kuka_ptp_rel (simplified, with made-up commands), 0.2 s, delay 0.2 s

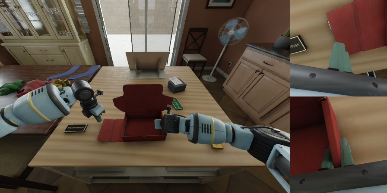R joints 89 31 -87 107 32 -78 78, 539 -106 23, 52 1 -85, 3 -100 1, 9. L joints 100 48 -78 99 79 -90 22, 520 260 98, 0 -1 -100, -47 -88 1, 0. Torso joints 389. Base. Head 0 42. Camera 204 0 559, 74 0 -67, 0 -100 0

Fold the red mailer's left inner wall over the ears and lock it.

R: PTP_REL {A1 0.07, A2 0.01, A3 0.04, A4 0.09, A5 0.03, A6 -0.10, A7 0.00}
R: GRIP(7.8)
L: PTP_REL {A1 -0.87, A2 0.34, A3 -0.76, A4 -2.35, A5 -0.55, A6 2.07, A7 5.46}
